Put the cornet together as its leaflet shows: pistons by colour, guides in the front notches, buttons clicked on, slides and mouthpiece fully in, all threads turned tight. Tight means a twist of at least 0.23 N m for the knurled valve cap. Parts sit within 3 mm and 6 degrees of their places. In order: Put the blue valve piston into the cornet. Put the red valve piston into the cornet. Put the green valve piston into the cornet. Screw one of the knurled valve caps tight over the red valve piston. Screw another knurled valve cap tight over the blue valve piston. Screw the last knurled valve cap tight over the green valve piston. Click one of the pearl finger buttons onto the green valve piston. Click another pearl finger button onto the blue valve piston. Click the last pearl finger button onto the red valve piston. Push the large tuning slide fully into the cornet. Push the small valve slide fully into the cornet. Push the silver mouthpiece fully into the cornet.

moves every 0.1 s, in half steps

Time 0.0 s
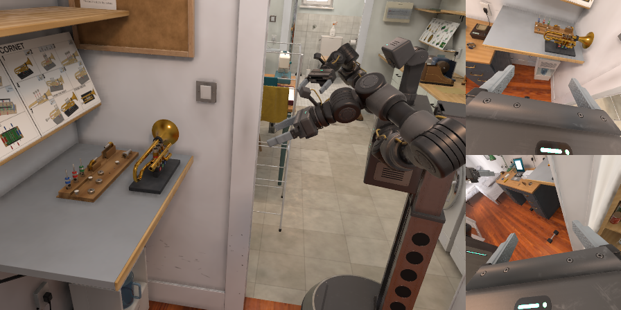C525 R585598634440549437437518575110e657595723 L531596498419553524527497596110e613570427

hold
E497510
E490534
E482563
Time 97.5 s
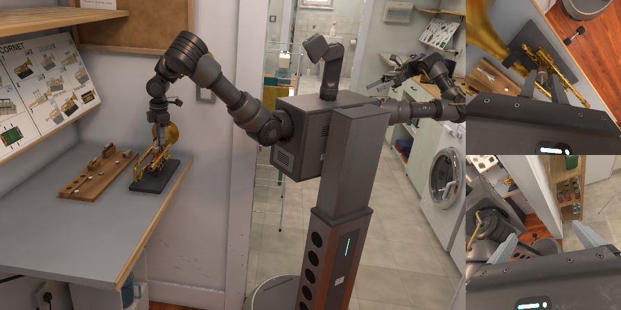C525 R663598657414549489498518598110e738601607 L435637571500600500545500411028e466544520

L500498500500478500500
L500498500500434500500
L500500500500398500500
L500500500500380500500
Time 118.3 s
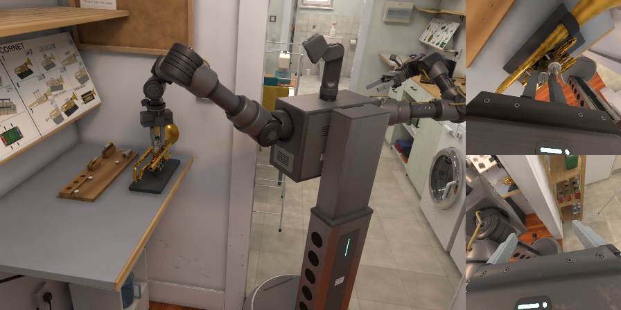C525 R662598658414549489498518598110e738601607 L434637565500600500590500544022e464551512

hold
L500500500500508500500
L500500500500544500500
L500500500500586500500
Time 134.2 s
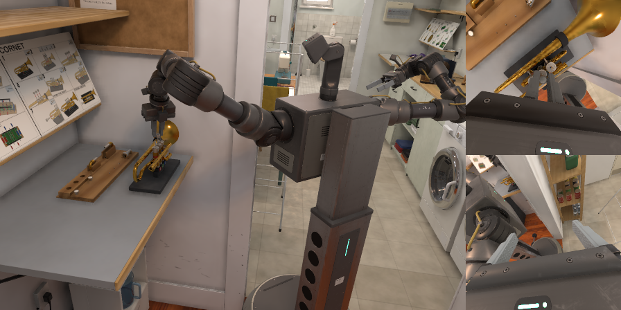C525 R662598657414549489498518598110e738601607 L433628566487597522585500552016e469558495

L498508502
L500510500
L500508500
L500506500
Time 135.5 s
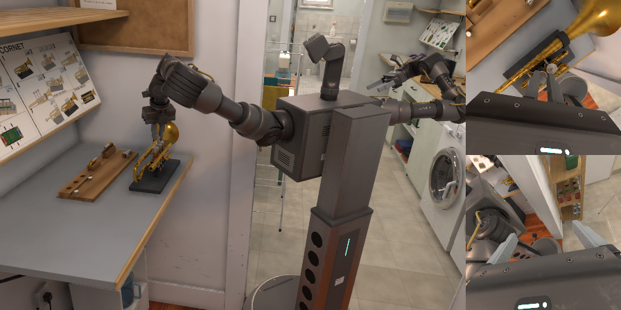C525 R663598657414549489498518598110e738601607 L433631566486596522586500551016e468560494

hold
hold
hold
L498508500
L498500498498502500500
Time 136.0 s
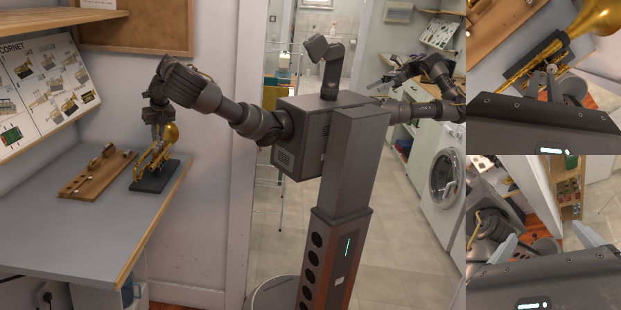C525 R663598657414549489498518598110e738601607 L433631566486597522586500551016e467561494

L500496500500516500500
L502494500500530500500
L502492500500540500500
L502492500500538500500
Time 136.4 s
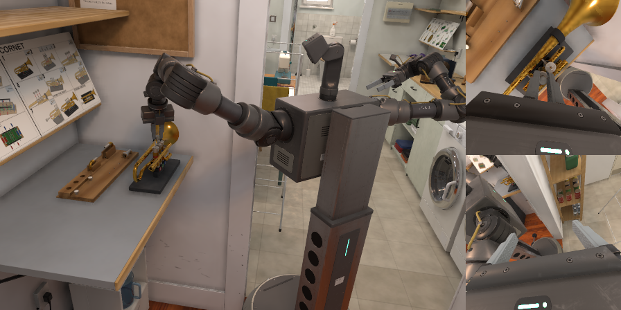C525 R662598657414549489498518598110e738601607 L433630566491597524594500534016e468561494

L500494500500526500500
hold
hold
hold
L498498500500490502500
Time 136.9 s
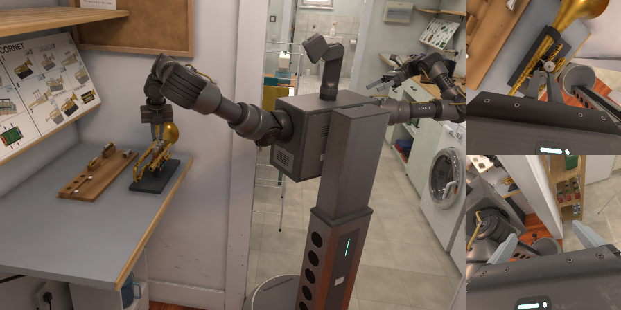C525 R662598657414549489498519598110e738601607 L433630566494597525597500526016e468561494

L498500498500480502500
L498502498500476502500
L498502500500476500500
hold
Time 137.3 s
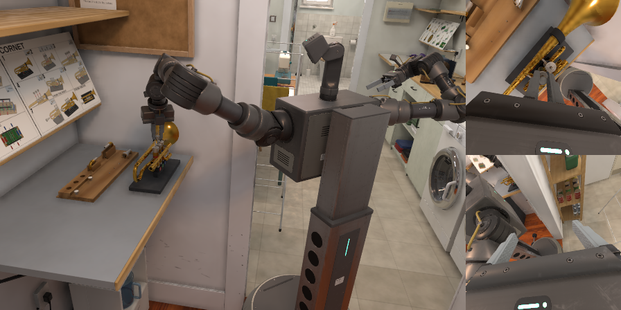C525 R663598657414549489498518598110e738601607 L433631566490597524592500539016e468561494

L500502500500492500510
L500502500500498500507
hold
hold
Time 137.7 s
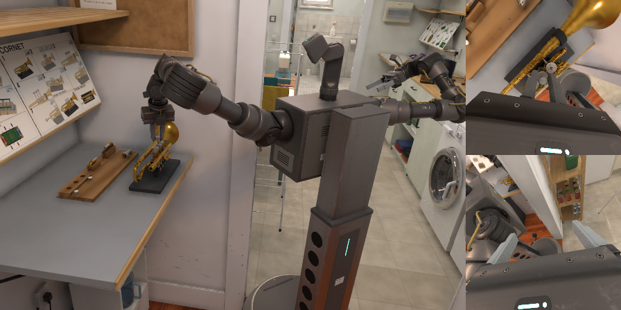C525 R662598657414549489498518598110e738601607 L433631566489597523591500542023e468561494

hold
hold
L494476494500494504500
L481454487503488508524
L452454467505480512500
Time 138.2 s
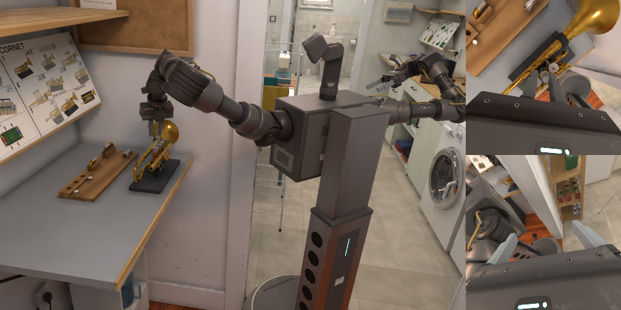C525 R662598658414549489498519598110e738601607 L431626565485596524589502546023e470559494

L424476447507474514500
L401500430507470516500
L393516427507468516500
L393526427509468515500
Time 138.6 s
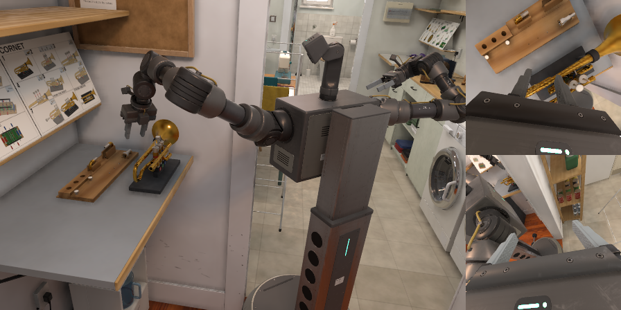C525 R662598657414549489498518598110e738601607 L413625552472593524578507563047e472562488

L395532427511470517500
L399538429511470517500
L401544428511470517500
L401550430513470517500
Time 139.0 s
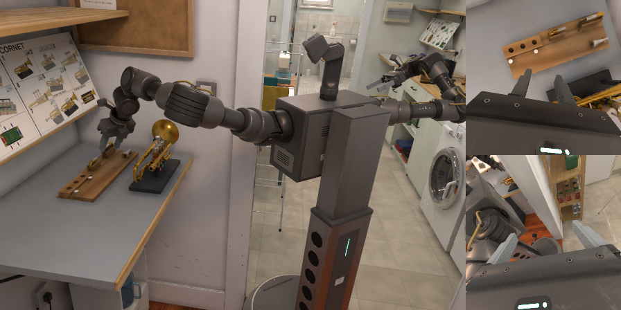C525 R663598657414549489498519598110e738601607 L394633539457587524563509577047e471571483

L401556432513470517500
L406564436515472517500
L414570440515472517500
L424580449517472519500
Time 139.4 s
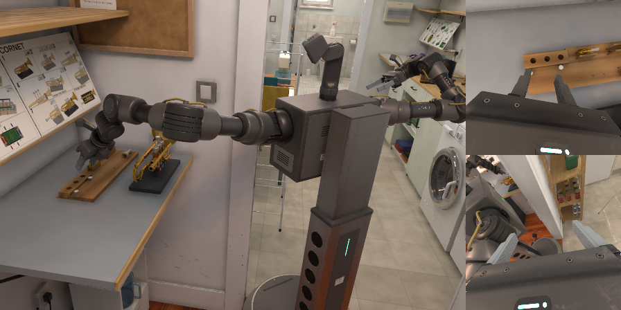C525 R662598657414549489498519598110e738601607 L376645527444580524547506588047e469581480

L439584460517474517500
L460578475517476515500
L481562487513482513500
L494538496509488509500
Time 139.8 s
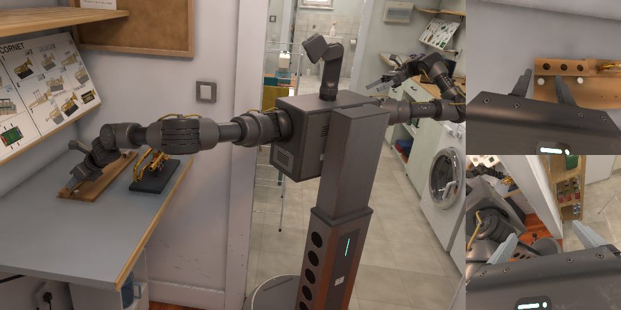C525 R662598657414549489498518598110e738601607 L369659522434572523533501594047e468590478

L500516500
hold
hold
hold
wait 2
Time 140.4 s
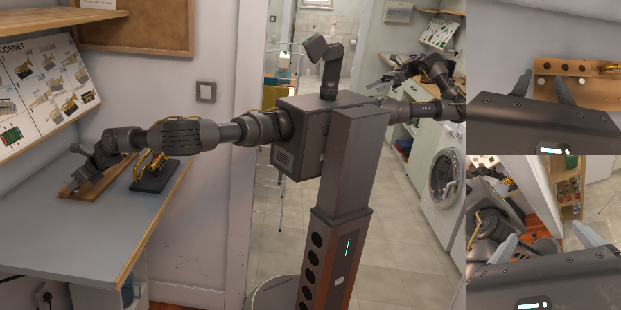C525 R662598657414549489498518598110e738601607 L369660522433571523532500595047e468591477

L500500500500500500482
hold
hold
hold
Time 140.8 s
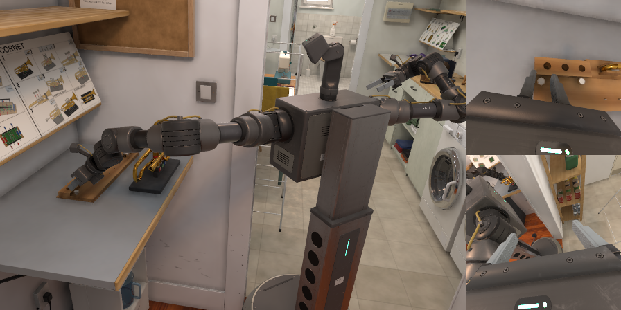C525 R662598657414549489498518598110e738601607 L369660522433571523532500595029e468591477

L500502500
L498514500
L496526498
L496530498
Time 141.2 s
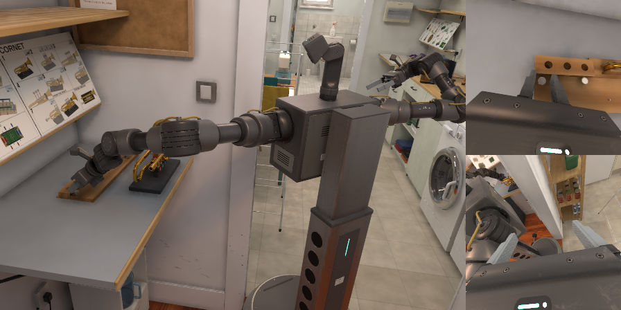C525 R663598657414549489498518598110e738601607 L369663522433571523532500595029e467592478

L498524500
hold
L502504500
hold
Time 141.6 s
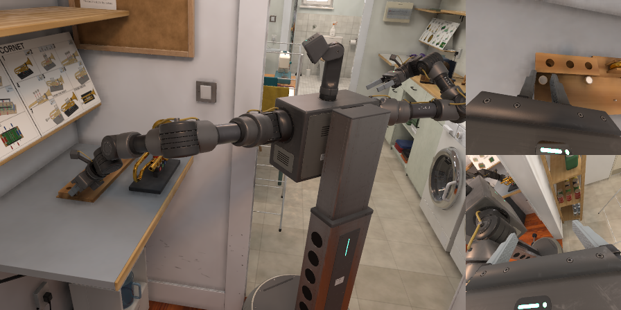C525 R662598657414549489498518598110e738601607 L369665522433571523532500595029e466593478

L500500500500500500471
hold
hold
hold
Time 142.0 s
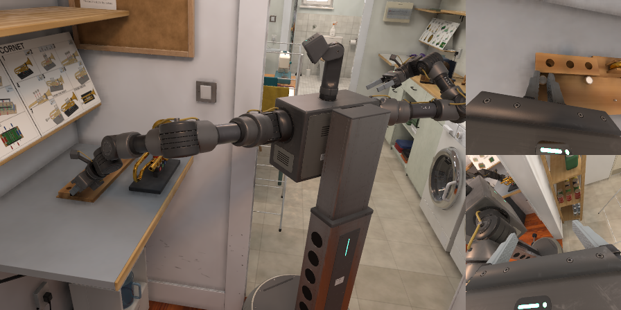C525 R662598657414549489498518598110e738601607 L368665522433571523532500595016e466593478

hold
hold
L513474509498510498500
L525450520498520496500e517482489
L551432539496530494500e527470484
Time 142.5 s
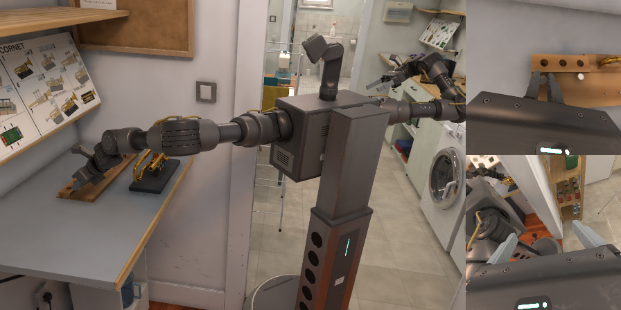C525 R662598657414549489498518598110e738601607 L371660524436572527539501592016e468591477

L572428555497534492500e531466484
L585430569498538494500e531462486
L587436570498538494500e529466488
L589440572498540496500
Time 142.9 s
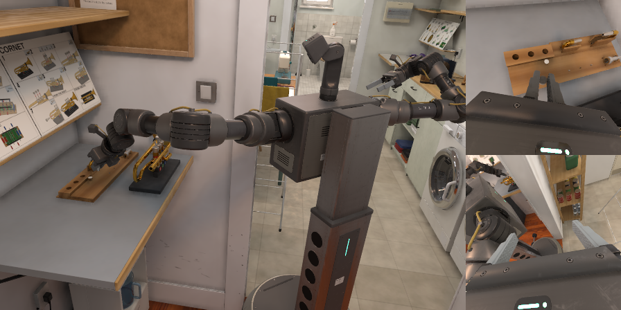C525 R662598658414549489498519598110e738601608 L387647537447575539560501580016e474585474

L589444572500540496500
L591446574500540496500
L593446574500540498500
L595448576502540498500
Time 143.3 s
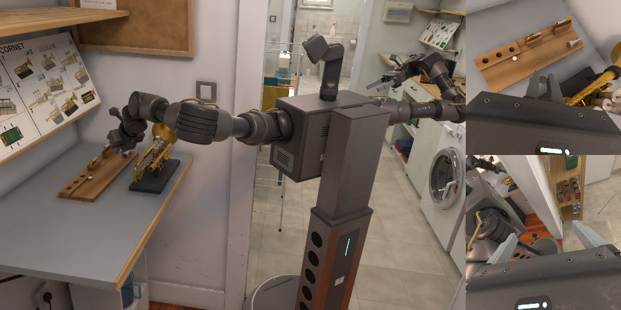C525 R662598657414549489498518598110e738602608 L404636550459576551579501562016e478579473

L595448576504540500500
L595452576506540500500
L597454576506540500500e504498498
L593462572506540502500
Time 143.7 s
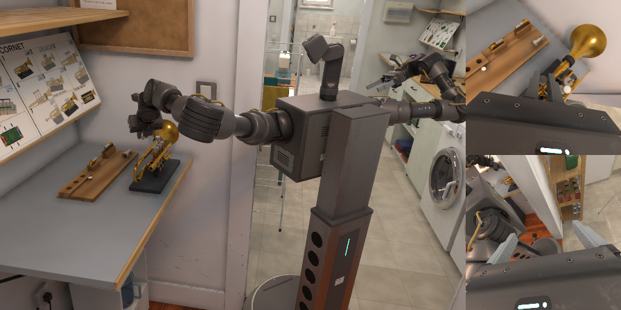C525 R662598657414549489498518598110e738602608 L423627565473574562592500540016e481576472

L587472568506538502500
L566494552506534502500
L542514533506526502500
L519518515
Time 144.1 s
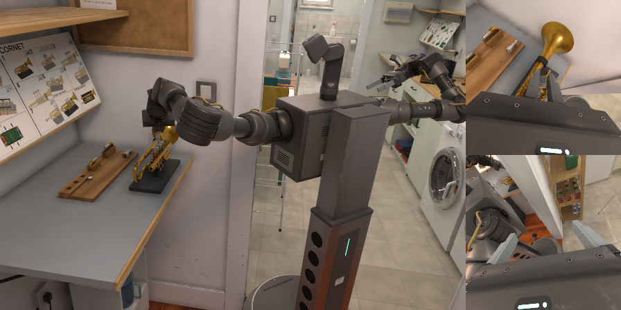C525 R663598658414549489498519598110e738601608 L434626573485571569598500521016e479579472

L506510506504506500500
hold
hold
hold
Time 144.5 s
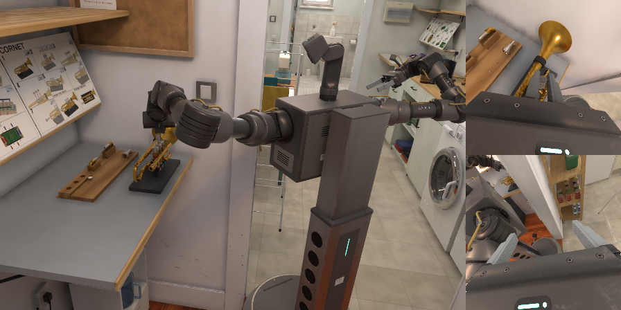C525 R663598657414549489498518598110e738601608 L434627574487570570598500519016e479580472

hold
hold
L500506500
L502510500498500502500
L502512500
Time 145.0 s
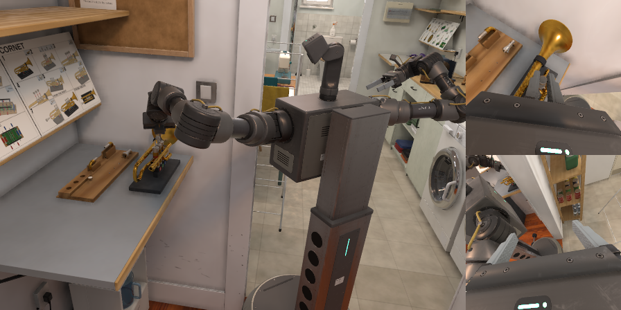C525 R662598657414549489498518598110e738601608 L434628574486571569598500519016e479580472

L500508500
L500506500
L500504500
hold
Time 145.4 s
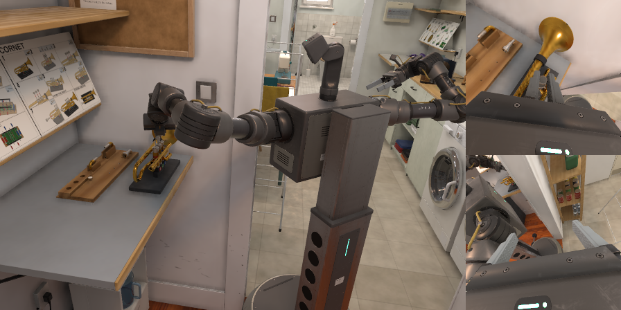C525 R662598657414549489498518598110e738601608 L434629574486571569598501519016e479580472

hold
L498508502
L498514502
L498518502
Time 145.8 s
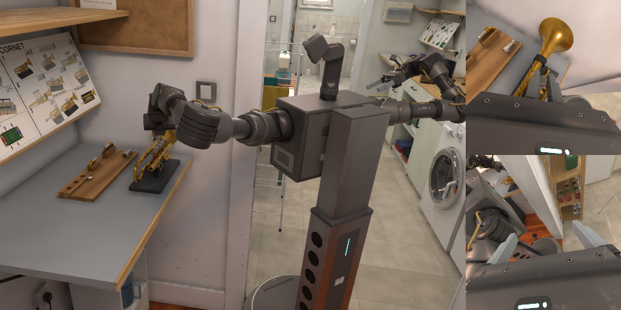C525 R663598657414549489498518598110e738601608 L434629574486570570598501519016e479581472

L498522502
L498526504
L498526504
hold
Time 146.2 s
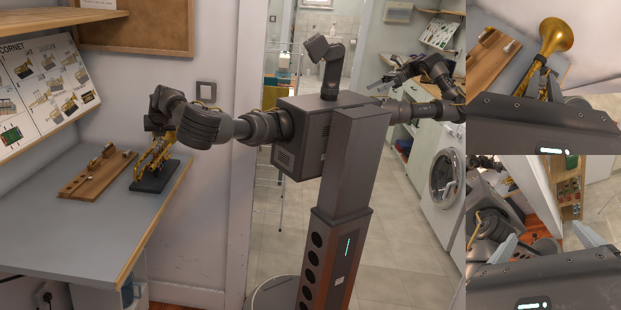C525 R663598657414549489498518598110e738601607 L435630574485570570598502520016e479581472

hold
L498520502
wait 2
L498510500
L500502498496502496500
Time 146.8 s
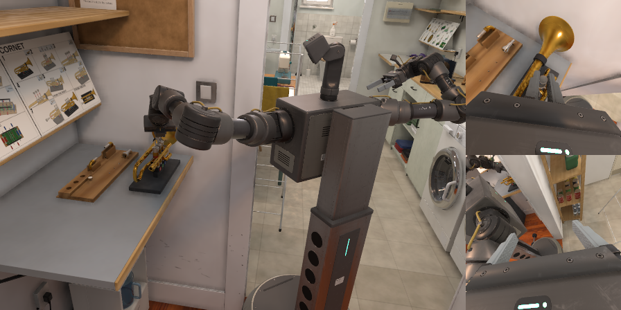C525 R663598657414549489498518598110e738602607 L435631574485570570598501519016e479581472

L500498498498514498500
L502494498498530498500
L502492500500540500500
L502492500500540500500
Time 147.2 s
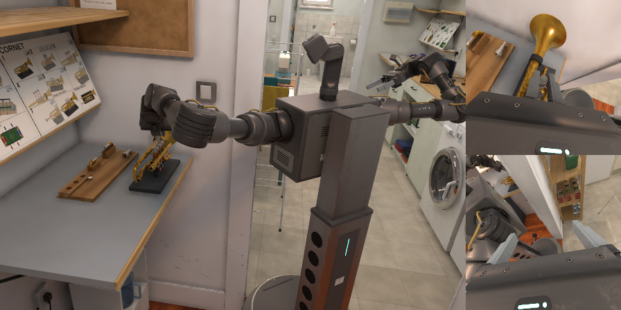C525 R663598657414549489498519598110e738602608 L435630574500571571600500500016e476581474

L500496500500526500500
hold
hold
hold
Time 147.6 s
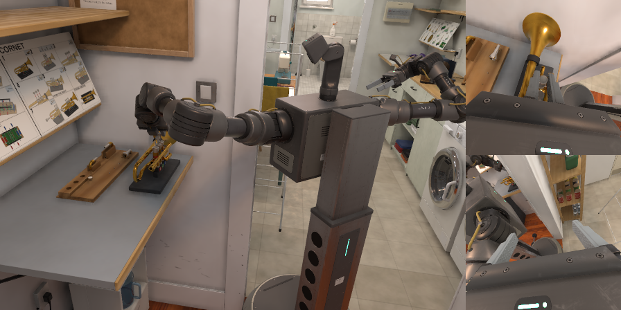C525 R662598658414549489498519598110e738601608 L435630574506571570600500492016e474580475

L498498498500490502500
L498502498500480502500
L498504498500474502500
L498504498500476500500
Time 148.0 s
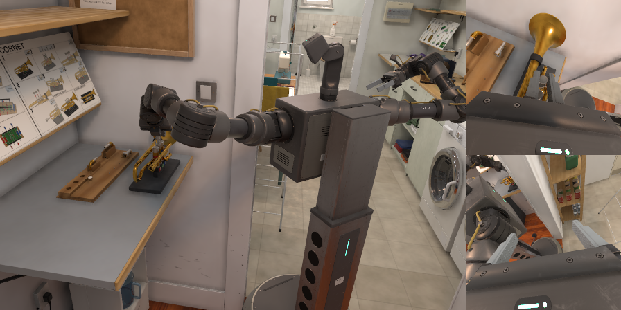C525 R663598657414549489498518598110e738601608 L435630574497571570600501504016e476581474

hold
L498500500500494500510
L500500500500498500507
hold
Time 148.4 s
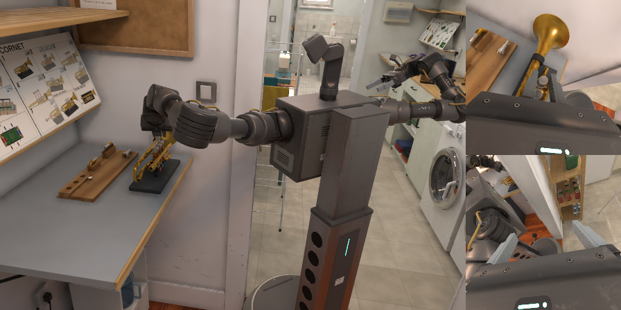C525 R662598658414549489498518598110e738601608 L435630574494571570600500509023e477581473

hold
hold
hold
L492476497496490498500
L477456491492478495524
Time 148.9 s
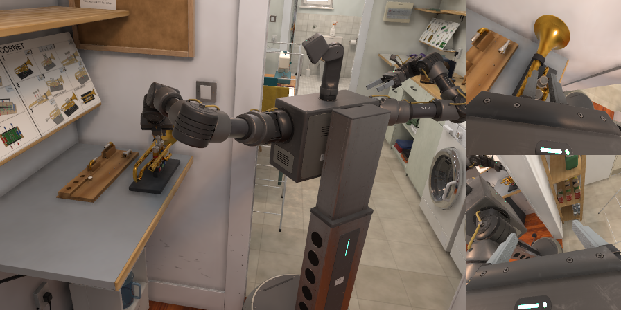C525 R662598657414549489498518598110e738602608 L434628573492572569599500512023e477580473

L442458476487464493500
L405478462487452493500
L383506452487446493500
L376524448487444493500
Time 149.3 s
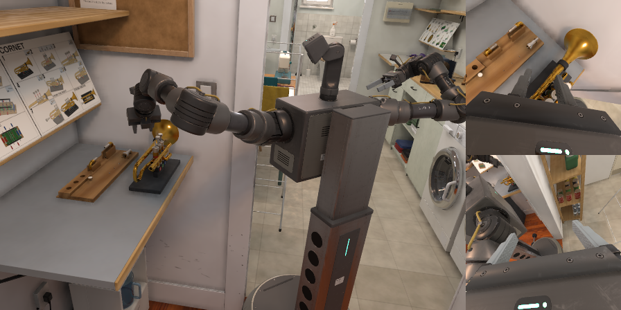C525 R663598658414549489498518598110e738602607 L417625566476578558591497542047e476573477

L376538446490444495500
L382544448492444499500
L386552449492444501500
L389560451494442502500
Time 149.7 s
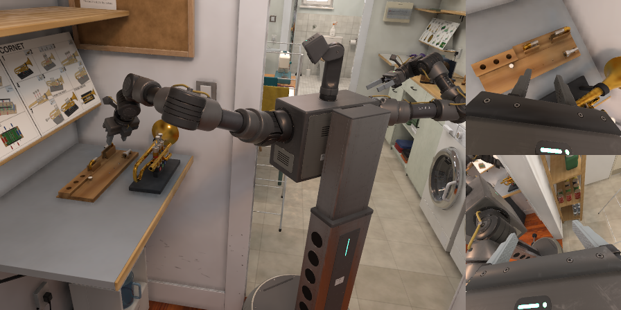C525 R663598657414549489498518598110e738602607 L394633556460581542570498572047e469573484

L391572453496442502500
L399580455498440504500
L415588460501442508500
L434590466501444510500
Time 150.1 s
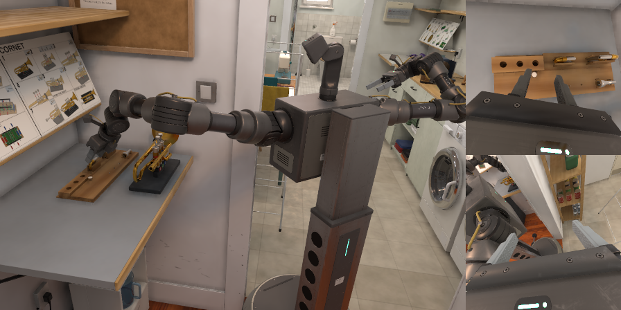C525 R662598658414549489498518598110e738602607 L376649548445580523538500592047e459580490

L458582477501450512500
L477568487503458510500
L492542497503474508500
hold
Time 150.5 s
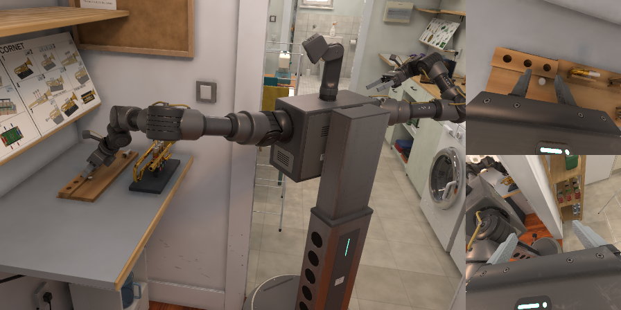C525 R662598658414549489498519598110e738601607 L372660546437577510515500599047e454588494

hold
hold
hold
L500500500
hold
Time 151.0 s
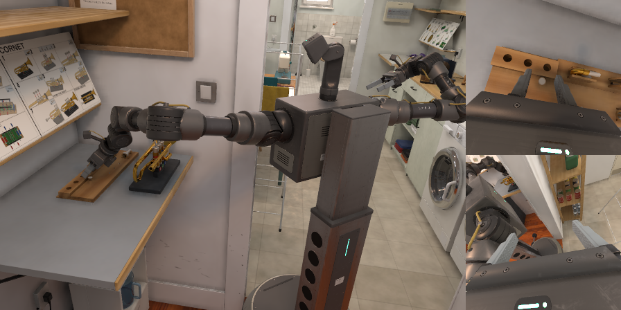C525 R662598657414549489498519598110e738601608 L372660546436577509515500599047e454588494

hold
hold
L500500500500500500482
L500500500
hold
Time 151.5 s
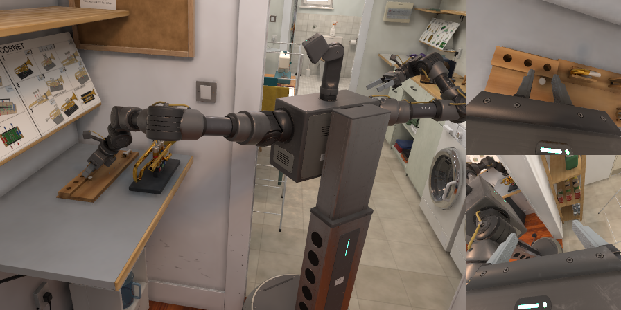C525 R662598657414549489498518598110e738601608 L372660546436577510515500599029e454588494

hold
L500508500
L498522500
L498530502
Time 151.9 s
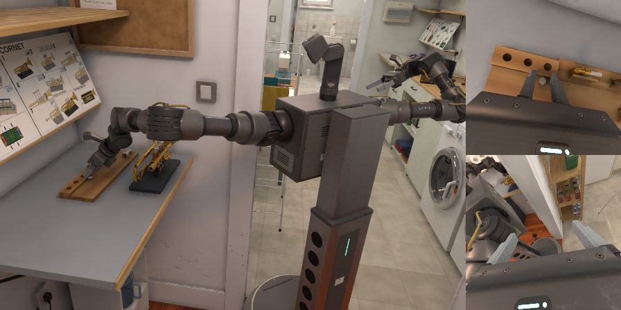C525 R663598657414549489498518598110e738601608 L372661546436577509515500599029e454589494

L498528500
L500518500500502500500
hold
L502502500
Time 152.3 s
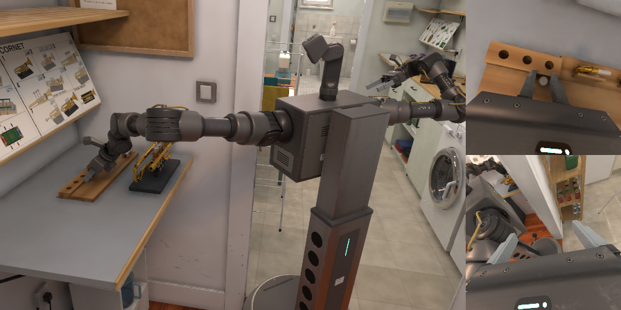C525 R662598657414549489498518598110e738601608 L371665546437577510516500599029e453590495

hold
L500500502500500500471
hold
L500500500
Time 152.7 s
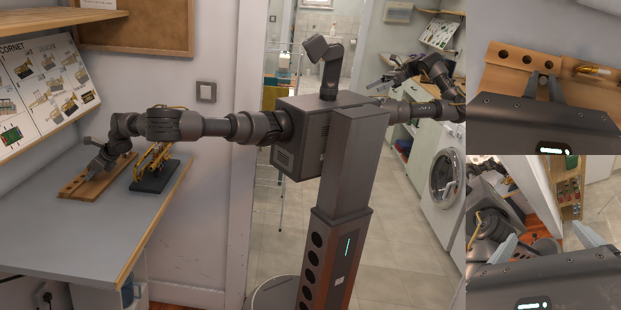C525 R662598657414549489498518598110e738601608 L371665546437577510516500599016e453590495

hold
hold
hold
L510474503500510496500
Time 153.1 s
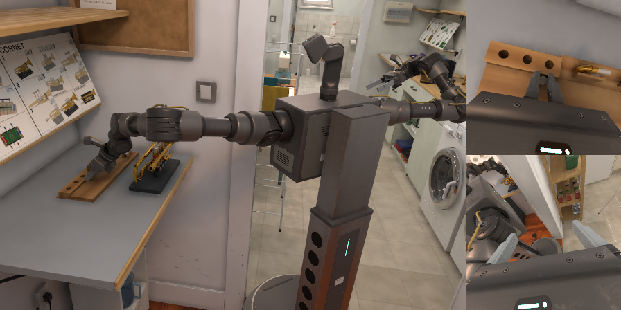C525 R662598657414549489498518598110e738601608 L372665546437577510516500599016e453590495

L525448508498522494500e523472478
L551426513498532494500e538456467
L573424517498538494500
L587424518498544494500
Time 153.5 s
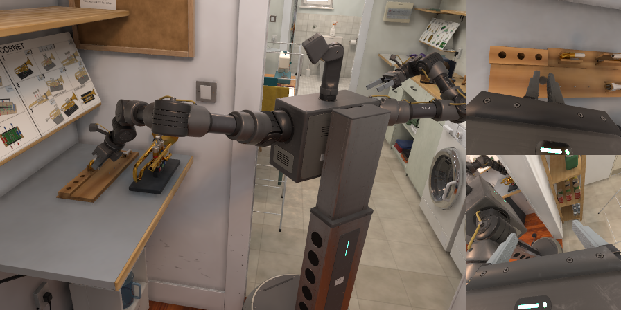C525 R662598657414549489498518598110e738602608 L382652549443579522537501593016e459582489

L594428522498546494500
L598432522500546494500
L600434523500546496500
L600436521502546498500
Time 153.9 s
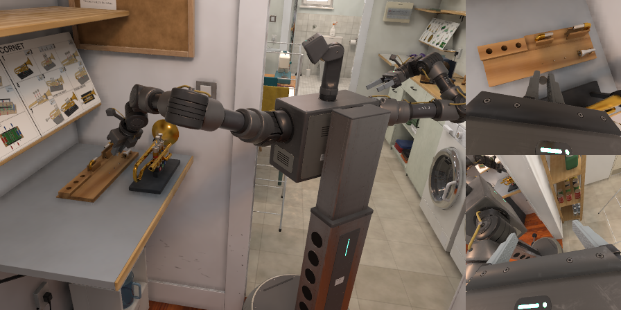C525 R662598657414549489498518598110e738602608 L400639553454581536562501578016e471573482

L602436523502546498500
L604440523504546500500
L606444523504546502500
L602454521506544502500
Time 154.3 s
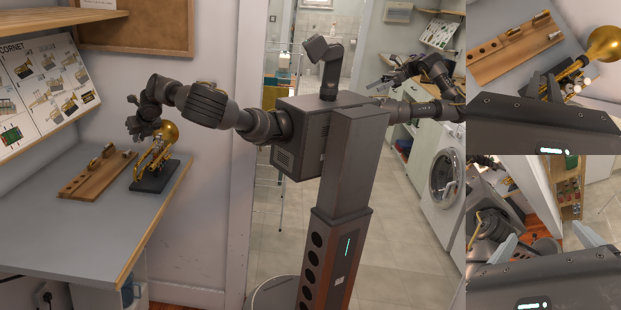C525 R662598658414549489498519598110e738602608 L420628557466580550583500556016e483568475

L594464520506544504500
L569488517506538504500
L543512511504528502500
L518518507504516500500
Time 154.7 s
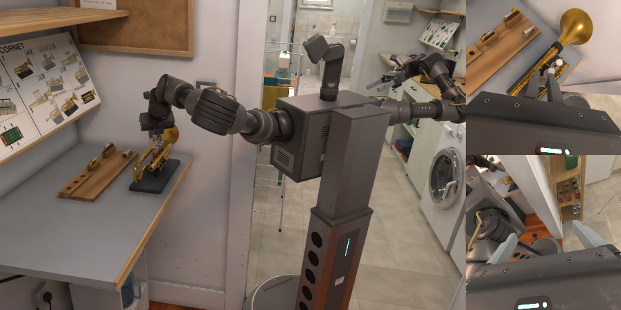C525 R663598657414549489498518598110e738602608 L432626559476577559593500537016e490570470

hold
hold
hold
hold
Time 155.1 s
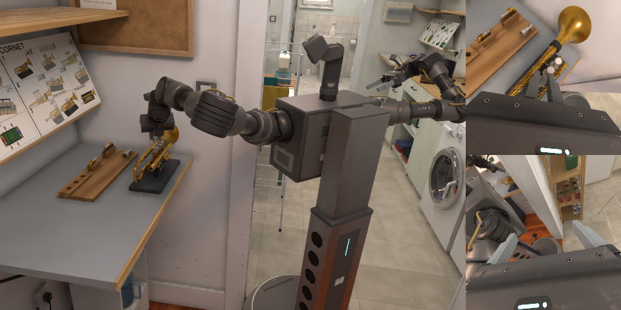C525 R663598657414549489498518598110e738602608 L432627560477577560593500536016e490571469

hold
hold
hold
hold
L500506500
